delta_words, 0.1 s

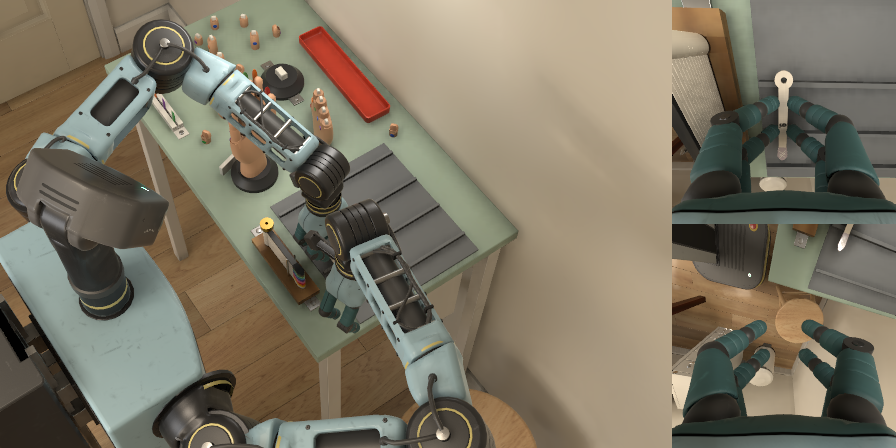R 23 1256 640, 0 100 0, 64 0 77, 35, tips 18 -25 131, 19 26 131, -19 25 131, -19 -25 131. L -27 1417 846, 0 100 0, 82 0 57, 7, tips 19 11 131, 19 -12 131, -19 -12 131, -19 10 131. Base. Camera 2227, 0 85 53, 100 1 0

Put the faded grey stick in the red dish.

R right 0 close 1t500500500i500500500m500500500r500500500 L up 46 away 1 tipaway 0 close 7t500497499i500504498m500506498r500494498 B500500500
